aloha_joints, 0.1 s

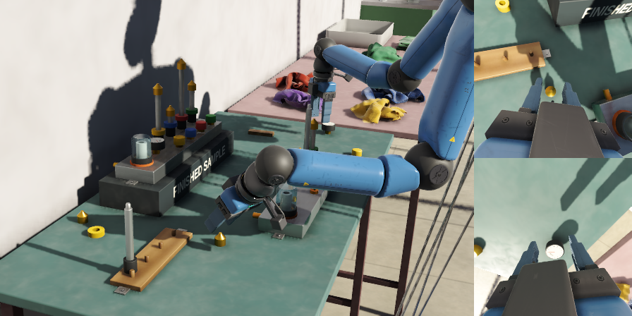R joints 32 28 73 0 -100 -75, 523 -493 64, 0 0 -100, 68 -73 0, 62. L joints 31 5 94 33 -76 -56, 545 355 56, 59 -26 -77, -40 -92 0, 42. Torso joints 725. Base. Camera 109 1485 655, 31 -88 -35, -94 -35 3
[0.534, 0.088, 1.649, 0.568, -1.325, -0.972, 0.44, 0.560, 0.488, 1.266, 0.001, -1.752, -1.305, 0.66, 0.725, 0.000, 0.000, 0.000]

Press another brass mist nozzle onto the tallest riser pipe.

[0.535, 0.088, 1.647, 0.568, -1.325, -0.973, 0.44, 0.589, 0.505, 1.221, 0.000, -1.724, -1.353, 0.66, 0.725, 0.000, 0.000, 0.000]
